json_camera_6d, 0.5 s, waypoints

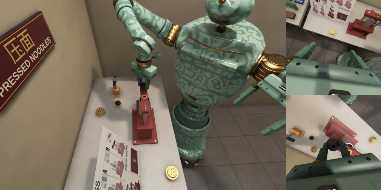R 4 -48 712, -1 70 71, 77 46 -44, 35. L 332 62 440, -52 69 51, -16 -67 73, 110. Base. Camera 734, 0 -70 -71
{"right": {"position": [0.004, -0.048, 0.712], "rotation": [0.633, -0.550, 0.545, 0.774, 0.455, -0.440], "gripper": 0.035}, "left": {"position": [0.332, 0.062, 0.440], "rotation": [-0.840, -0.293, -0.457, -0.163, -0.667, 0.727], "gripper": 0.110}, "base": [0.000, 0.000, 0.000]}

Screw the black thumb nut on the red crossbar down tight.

{"right": {"position": [0.004, -0.049, 0.712], "rotation": [0.987, -0.114, 0.113, 0.161, 0.707, -0.689], "gripper": 0.027}, "left": {"position": [0.331, 0.062, 0.440], "rotation": [-0.840, -0.293, -0.457, -0.163, -0.667, 0.727], "gripper": 0.110}, "base": [0.000, 0.000, 0.000]}
